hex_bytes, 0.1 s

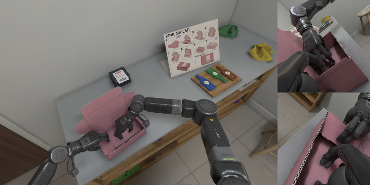R -134 795 339, -1 100 1, -85 -1 -53, 38, tips 15 23 123, 23 76 125, 6 76 125, -10 41 65, -21 39 59. L -246 764 275, 27 93 24, -75 36 -55, 43, tips 16 -17 124, 23 -74 124, 6 -75 125, -10 -43 57, -21 -40 56. Base. Camera 1561, -6 78 62, 100 8 0

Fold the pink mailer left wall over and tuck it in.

8008008008008008008A58008008008008008008008008008008008008008008007FD7F680B7B78017F9874800800800800800800800800800800800800800800800800800800
